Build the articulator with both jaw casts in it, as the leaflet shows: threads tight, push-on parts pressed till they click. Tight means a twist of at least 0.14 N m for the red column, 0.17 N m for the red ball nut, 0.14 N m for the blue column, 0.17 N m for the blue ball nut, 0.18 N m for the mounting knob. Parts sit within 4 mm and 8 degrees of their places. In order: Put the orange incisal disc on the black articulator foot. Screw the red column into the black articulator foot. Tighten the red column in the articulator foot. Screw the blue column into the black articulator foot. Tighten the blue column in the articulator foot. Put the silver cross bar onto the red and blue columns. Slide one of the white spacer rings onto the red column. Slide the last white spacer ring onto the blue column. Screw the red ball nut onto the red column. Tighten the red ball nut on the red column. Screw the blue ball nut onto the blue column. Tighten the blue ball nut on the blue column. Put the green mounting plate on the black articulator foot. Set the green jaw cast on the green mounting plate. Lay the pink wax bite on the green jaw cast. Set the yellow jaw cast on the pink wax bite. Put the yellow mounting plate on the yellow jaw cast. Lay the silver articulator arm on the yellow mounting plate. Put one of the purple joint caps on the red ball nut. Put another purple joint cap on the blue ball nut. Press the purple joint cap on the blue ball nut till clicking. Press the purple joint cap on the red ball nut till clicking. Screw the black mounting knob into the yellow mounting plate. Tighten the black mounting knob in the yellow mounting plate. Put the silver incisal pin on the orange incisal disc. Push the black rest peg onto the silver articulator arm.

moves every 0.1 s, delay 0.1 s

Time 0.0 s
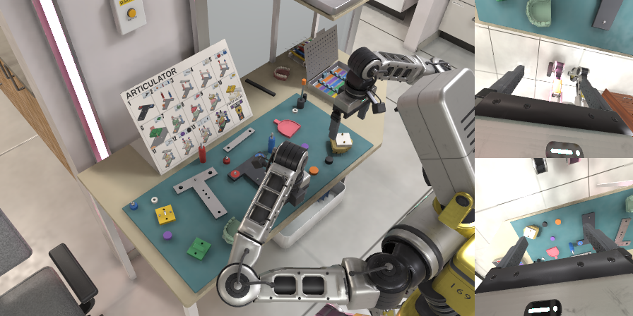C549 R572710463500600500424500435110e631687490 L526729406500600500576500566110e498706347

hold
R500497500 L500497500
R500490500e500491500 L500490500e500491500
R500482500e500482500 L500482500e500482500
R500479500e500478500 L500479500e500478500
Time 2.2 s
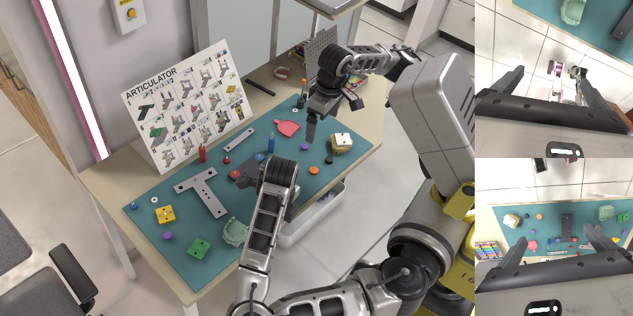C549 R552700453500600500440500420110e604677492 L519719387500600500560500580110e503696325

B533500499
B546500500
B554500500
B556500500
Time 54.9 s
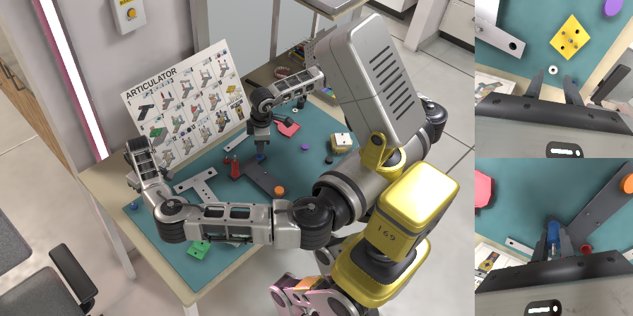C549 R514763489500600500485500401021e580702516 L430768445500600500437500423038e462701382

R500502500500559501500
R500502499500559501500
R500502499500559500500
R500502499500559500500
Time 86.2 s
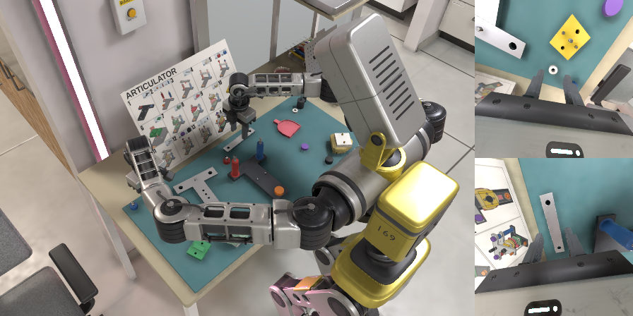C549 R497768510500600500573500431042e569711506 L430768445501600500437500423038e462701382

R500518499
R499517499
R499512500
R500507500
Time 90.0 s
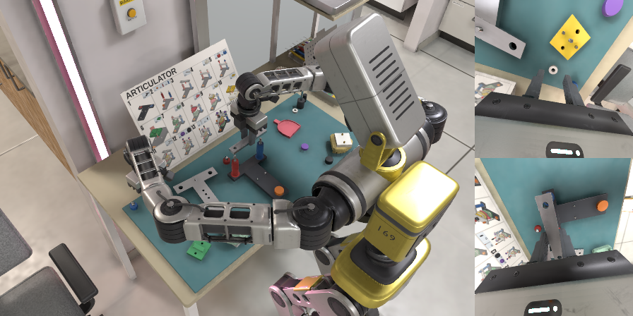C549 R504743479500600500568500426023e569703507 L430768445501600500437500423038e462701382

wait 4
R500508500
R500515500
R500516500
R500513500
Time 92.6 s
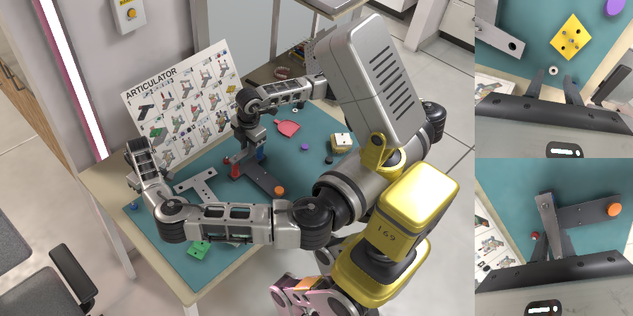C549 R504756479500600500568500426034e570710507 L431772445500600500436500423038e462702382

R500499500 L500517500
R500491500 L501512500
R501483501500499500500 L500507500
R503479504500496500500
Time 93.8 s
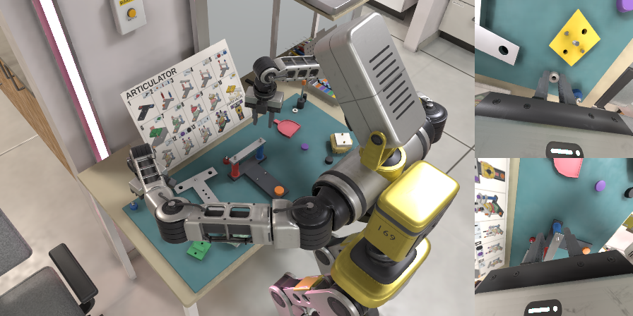C549 R519743502500600500599500490038e588702520 L431776445500600500436500423018e463704383

R530496545500459500500
R530496545500459500500
R530495545500459500500
R530495545500458500500
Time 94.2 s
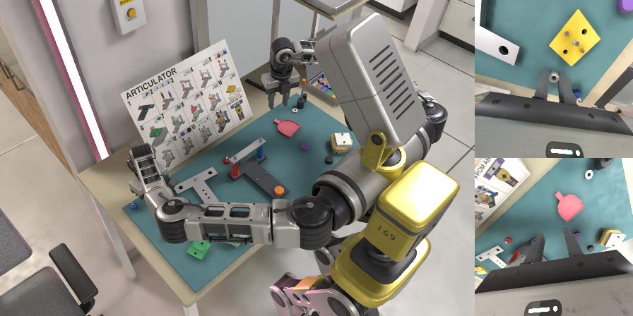C549 R532741522500600500587500549038e603700525 L431776445500600500436500423018e463704383

R529496544500458500500
R527496542501461500500
R525497538501465500500
R520498530500472500500
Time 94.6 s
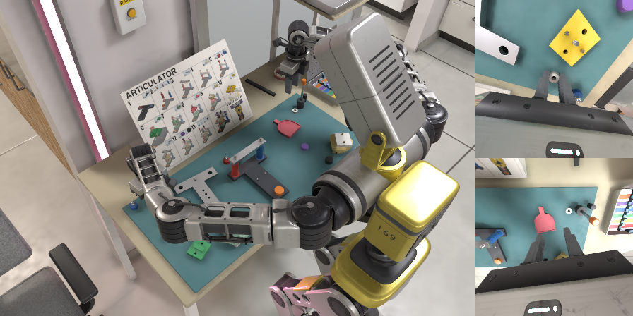C549 R544739541500600500546500589038e614698526 L431776445500600500436500423018e463704383

R515499522500480500500
R509499513500487500500
R505500507501493499500
hold
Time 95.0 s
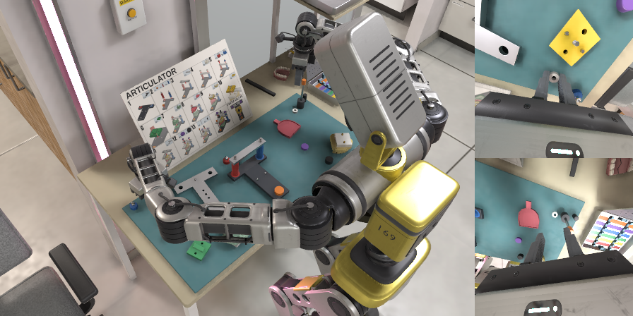C549 R549739547500600500526500597038e617697526 L431776445500600500436500423018e463704383

R500500501500500500500
hold
hold
L501492500
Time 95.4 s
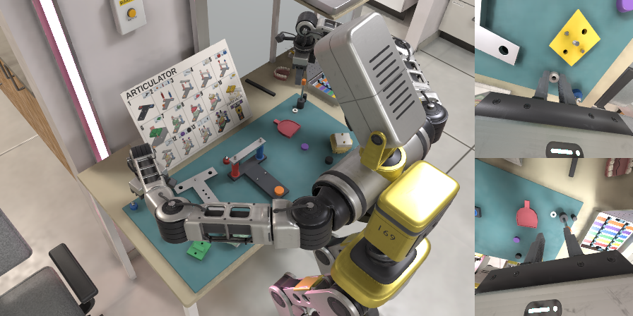C549 R549739548500600500526500597038e617697526 L431776445500600500436500423018e463704383

L503484501500501500500
L508481503500503500500
L514483505500505500500
L519485507500507500500
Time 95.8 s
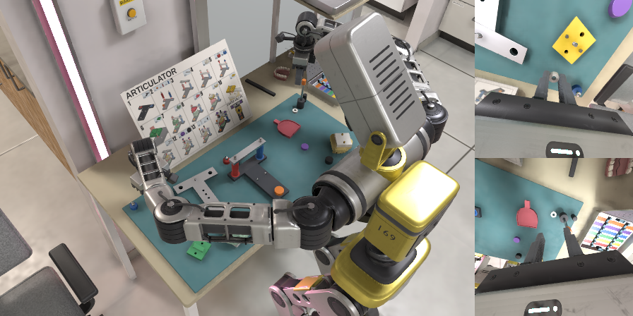C549 R549739548500600500526500597038e616697526 L434769447499600500433499426018e462701382

L524487509500508499500
L532485513500511499500
L539482516500514500500e500491504
L543480517500516500500e500488508
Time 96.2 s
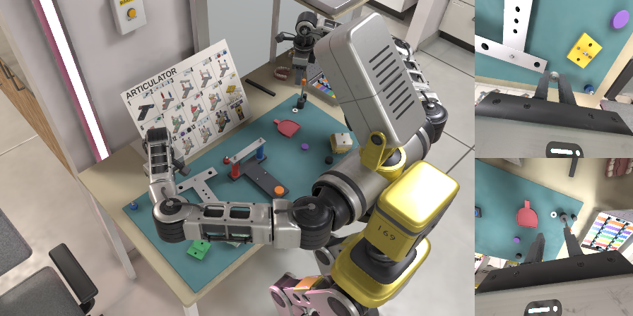C549 R549738548500600500526500597038e616697526 L450761453499600500420499441018e462698382

L545480517500517499500
L545480517499517499500
L545479517499517500500
L545479517500516500500
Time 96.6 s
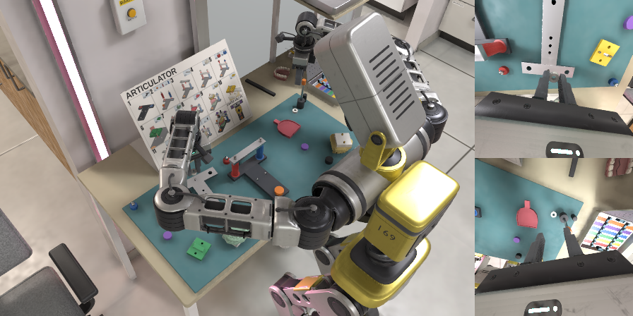C549 R549739548500600500526500597038e616697526 L467753460499600500408499460018e463694388

L544480517500516499500e505490523
L540482516500515499500e506488523
L534485514500512500500
L525489509500509500500
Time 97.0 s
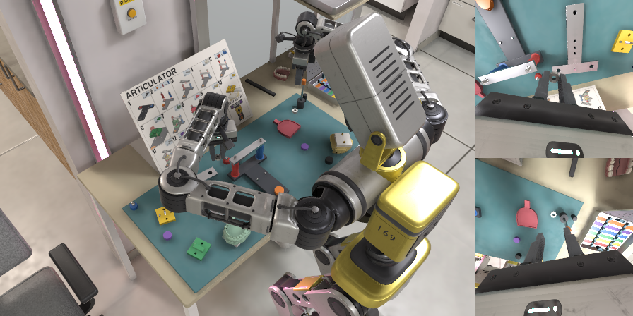C549 R549739548500600500526500597038e616698526 L486745467499600500401499483018e465689398

L516492506500506499500
L511495505500504499500
L510496504500504500500
L510497504500504500500
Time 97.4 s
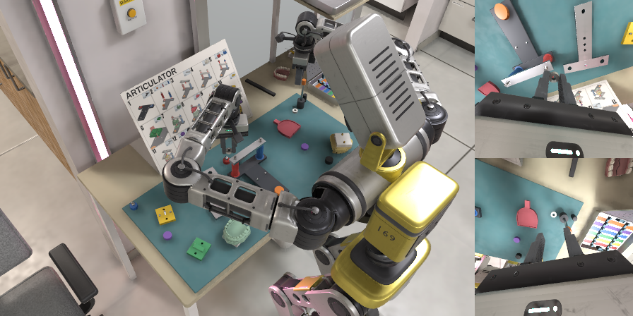C549 R549739548500600500526500597038e616697526 L491743469500600500401500489018e466688401

L509498504500503500500
L507501503500502500500
L504503501
L502503500500501500500
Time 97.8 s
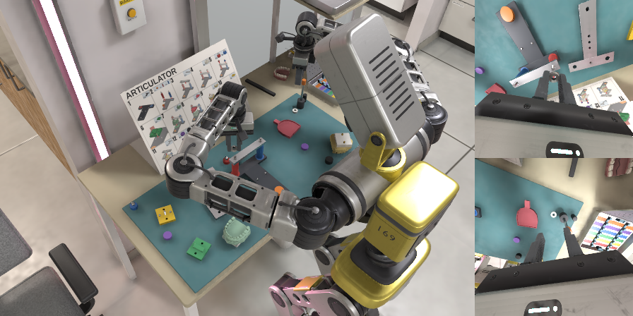C549 R549739548500600500526500597038e616698526 L494743470500600500400500493018e467689403

hold
hold
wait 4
L500507500
L500514500
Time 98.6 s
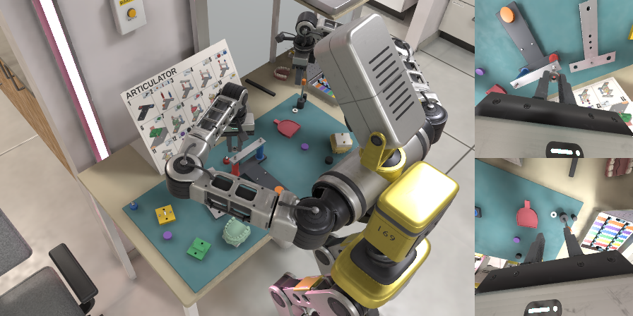C549 R549739548500600500526500597038e616698526 L494743470500600500400500493018e467689404

L500517500
L500515500501500500500
L500513500
L500512499
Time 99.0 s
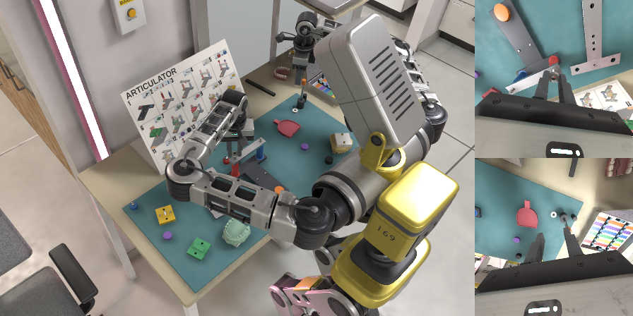C549 R549739548500600500526500597038e616698526 L494750470500600500400500493018e467693403

L500509500
L500506500
hold
L500502500
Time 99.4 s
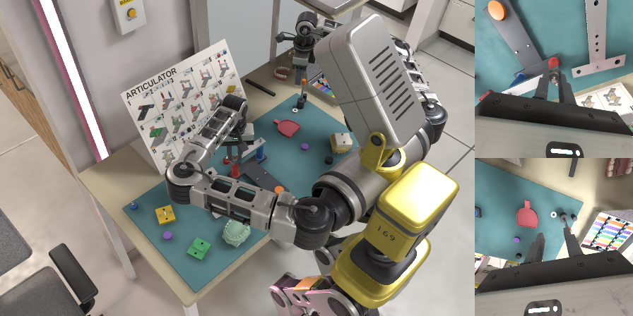C549 R549739548500600500526500597038e616697526 L494753470500600501400500493018e467694403

hold
hold
R499502499500495498496 L500501500
R498504497499489497500 L500500500500500500511
R497505496499483495500
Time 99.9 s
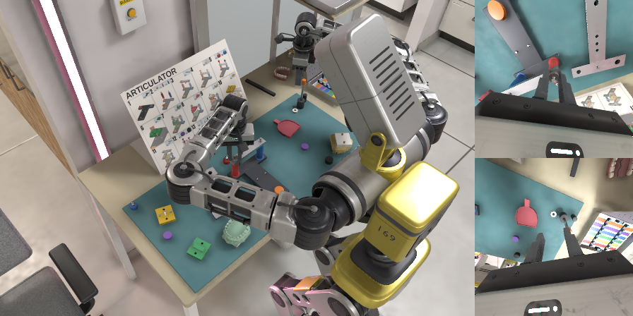C549 R548739547502600500518500598034e615698526 L494753470500600500400500493029e467694403

R497506495499478493500 L500498500
R496507494500475492500 L499491500
R495508494501473492500 L498483500500498500500
R495508494502472492500 L492480501500493500500e500487499
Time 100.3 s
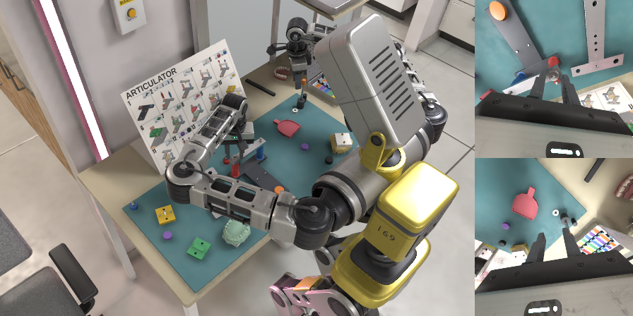C549 R547743544513599502481500598034e609698526 L494750470500600500400500492029e467692403

R494509495503473492500e487490499 L484483502500488500512
R494510496504473492500e488488499 L476492502500481500500
R495511497504474492500e491496498 L469500503500476500500
R498517499503479494500e496504499 L463509505500471500500
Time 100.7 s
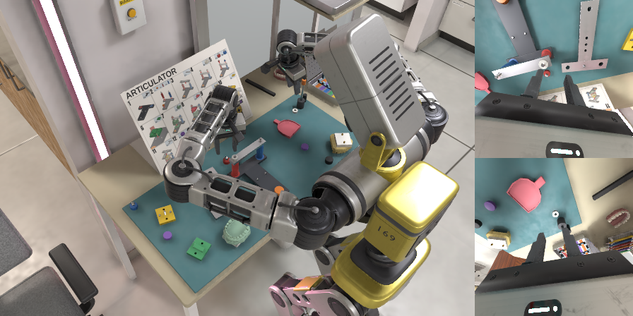C549 R544747543522596515444500583034e604695525 L484745471500600500406500466041e466690401

R502526502502485496500e500509500 L460516505500469500500
R505530505502492498500e505514500 L466517504500474500500
R507530506501497500500e507515500 L475513503500481500500
R507528506e505511500 L485509502500488500500
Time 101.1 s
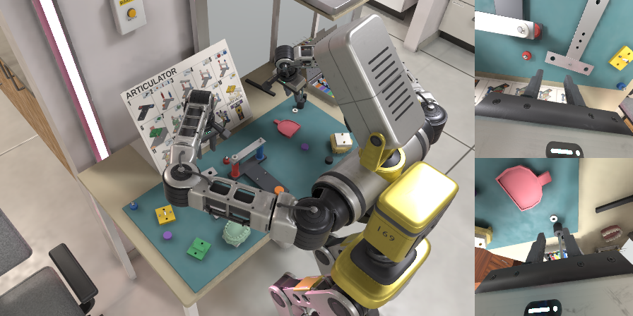C549 R546759544523595521432500573034e605700525 L469752473500600500426500433041e466692401

R506525506 L492506501500493500500
R504517504500500500500 L497502501
R503509502
R501503501 L500500500
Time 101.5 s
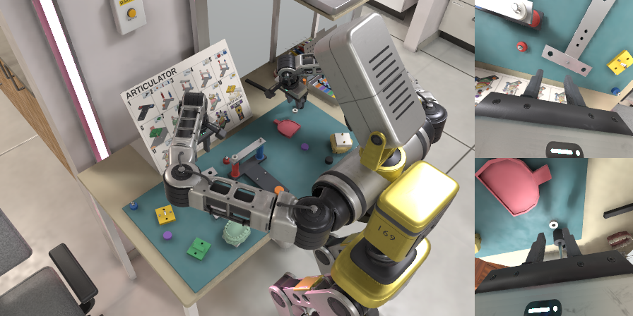C549 R548767546523595521432500573034e606703525 L467753473500600500431500428041e466693401

hold
hold
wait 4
R501507502
R503514503
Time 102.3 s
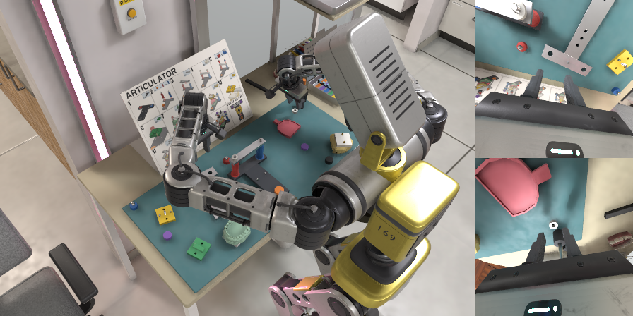C549 R548768547523595521432500573034e606703525 L467753473500600500430500428041e466694401

R505518504
R505517504
R503513503
R501507501
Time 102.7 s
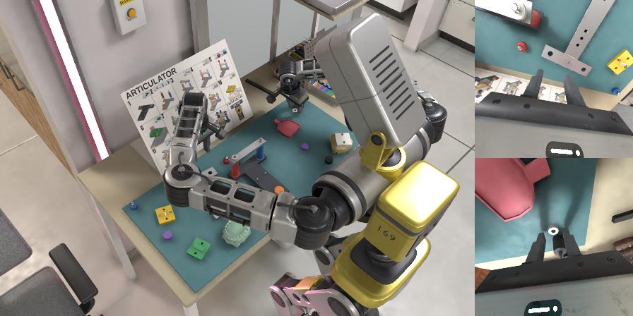C549 R550775548523595521432500573034e607706525 L467753473500600500430500428041e466693401

R500503500
hold
hold
R500500500500500500466
hold
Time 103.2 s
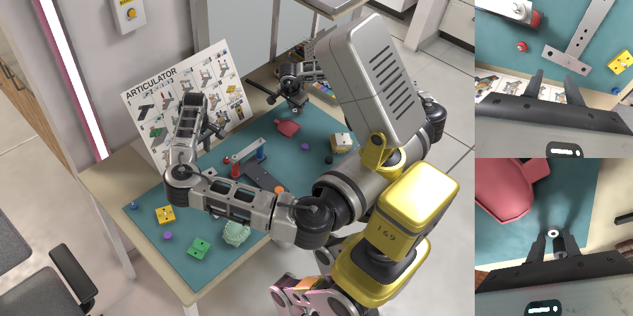C549 R550776548523595521432500573034e607707524 L467753473500600500430500428041e466693401

hold
hold
hold
hold
R498491498
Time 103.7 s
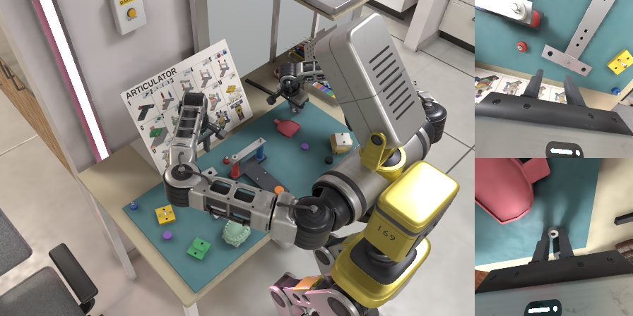C549 R550775548523595521432500573019e607707524 L467753473500600500430500428041e466694401

R495481495
R491473492
R488470489
R487471487500503500500
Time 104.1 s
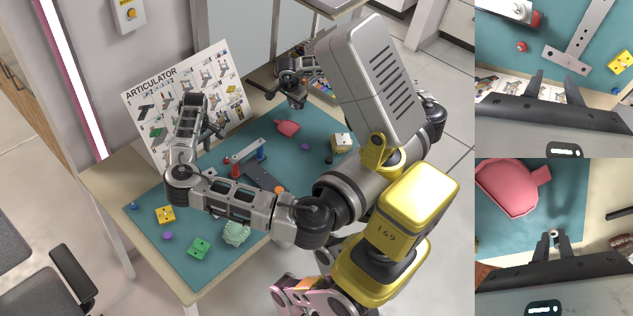C549 R546765545523595521432500573019e605702525 L467753473500600500430500428041e466693401

R488474485500506500500
R488480481500511500500
R487483478500516500500
R486485473500521500500
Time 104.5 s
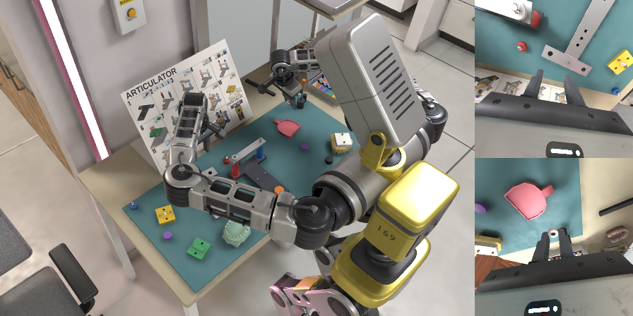C549 R541756537525595517444500583019e599699524 L467753473500600500430500428041e466694401

R485486468500525500500e478486495
R483486465500527500500e477478494
R483484464500529500500e477476491 Le500496500
R483484463499530500500e477476490
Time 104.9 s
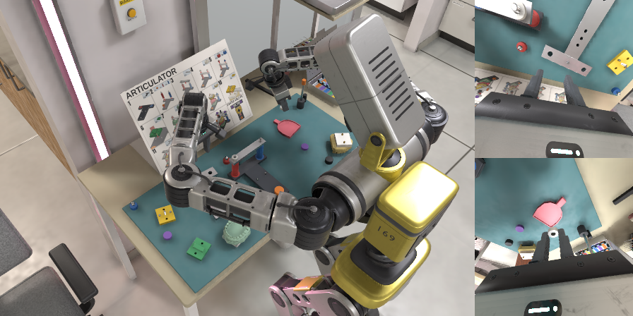C549 R534749522530595506482499598019e589691521 L467753473500600500430500428041e466693401

R482486463499529500500e480483490
R479486461500529500500
R477490458500527500500
R476496457500522500500
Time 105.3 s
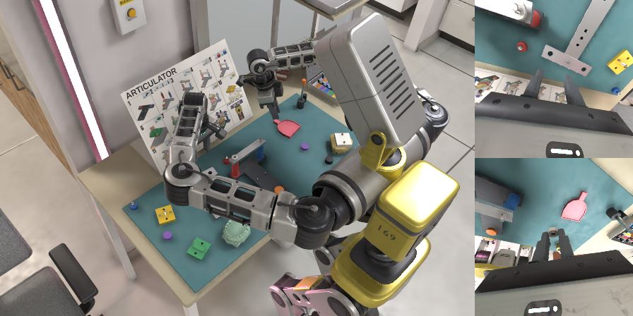C549 R525743504530595493524500597019e580686516 L467753473500600500430500428041e466693401

R477500460500517500500
R481502468500513500500
R485502476500509501500
R491501485500505501500
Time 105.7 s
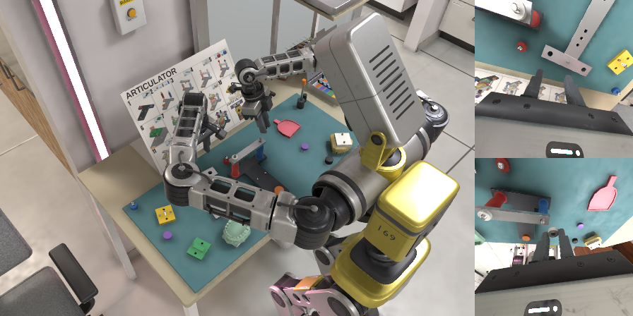C549 R517744490528595487544500590019e572688511 L467753473500600500430500428041e466693401

R496500492500502500500
R498500497500501500500
hold
hold
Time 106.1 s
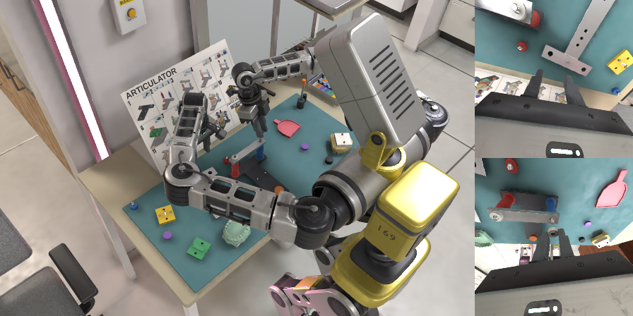C549 R516744488527595486546500589019e571688510 L467753473500600500430500428041e466693401

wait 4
R500507501
R500513501
R500514500
R500511500
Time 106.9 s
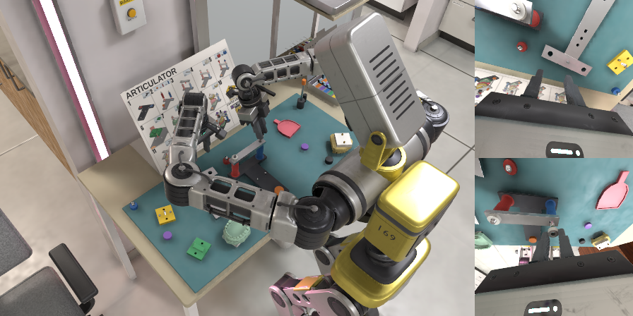C549 R516747488528595486546500589019e571690510 L467753473500600500430500428041e466693401

R500508500
R500505500
R500503500
hold
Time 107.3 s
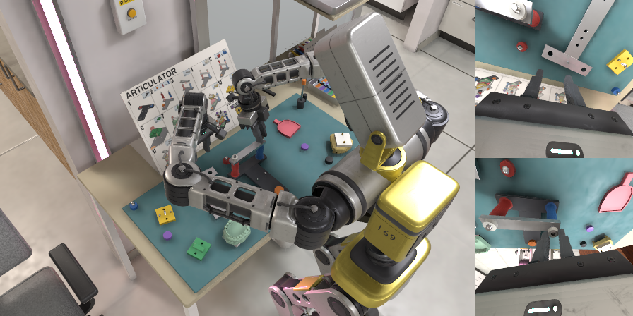C549 R516750488528595486546500589019e571691510 L467753473500600500430500428041e466693401

hold
hold
R500503500
R500507500
R500507500
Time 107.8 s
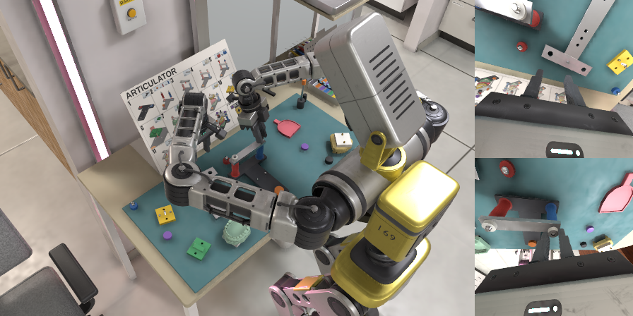C549 R516751488527595486546500589019e571692510 L467753473500600500430500428041e466693401

R500504500
R500502500
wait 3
R500501500500500500511
hold
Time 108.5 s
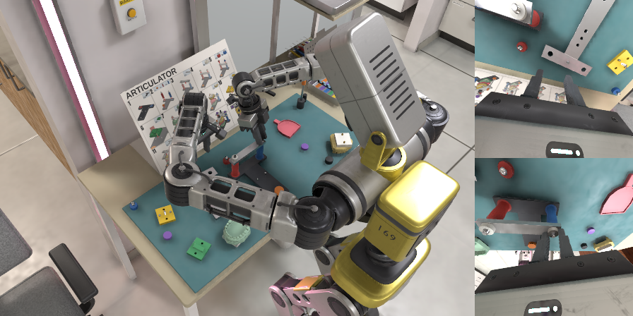C549 R516753488528595486546500589019e571692510 L467753473500600500430500428041e466693401

hold
hold
R500498500 L500500500500499500500
R500491500 L502500501500492500500
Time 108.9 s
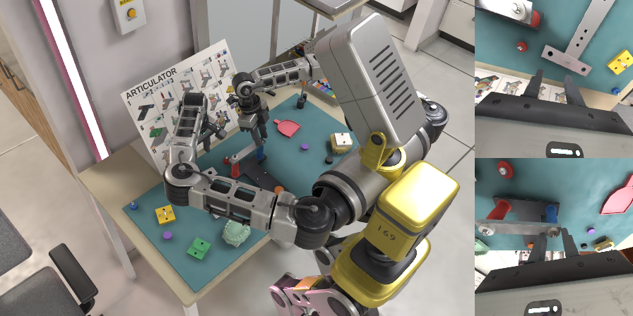C549 R516753488528595486546500589030e571692510 L467753473500600500431500428041e466693401

R501484501 L505501503500482500500
R505482506500501500500 L508501505500471500500
R510484511500502500540 L509501506500462500500
R514489516500502501540 L511501507500456500500
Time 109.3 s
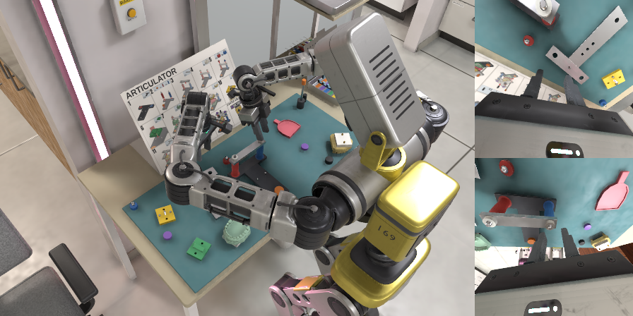C549 R519745491527595486547500588050e574689512 L470754475500600500473500404041e467693403

R516495519501503503540 L511502507500454500500
R521500526503504506528 L511502507500454500500
R527504533505504508500 L511502508500454500500
R530508538506505509500 L511501508500454500500e503498509
